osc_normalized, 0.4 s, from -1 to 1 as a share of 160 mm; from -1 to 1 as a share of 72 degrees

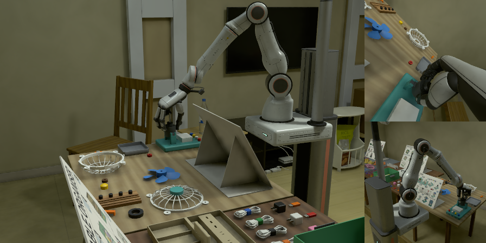R 578 -157 110, 4 -12 -99, 100 10 2, 48, tips 23 27 177, 35 94 178, 9 97 178, -15 61 80, -31 60 72. Base. Camera 1085 1624 631, -30 -92 -26, -95 31 -1

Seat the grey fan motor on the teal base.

[-0.004, -0.002, -0.002, 0.000, 0.000, 0.000, 0.26, -0.005, -0.233, 0.052, 0.018, 0.101, 0.028, 0.001, 0.102, 0.032, 0.000, 0.000, 0.000, 0.000, 0.000, 0.000, 0.000, 0.000, 0.000]
